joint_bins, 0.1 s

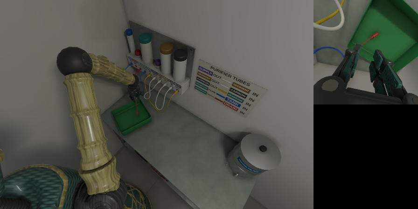R joints 132 -8 -14 104 48 -31 93, 771 -252 202, 13 12 -99, -67 74 0, 30. Torso joints 790. Base. Camera 18 -454 1174, 57 3 -82, -5 -100 -7

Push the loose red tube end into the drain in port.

127 129 131 131 136 137 132 69 128 128 128 128
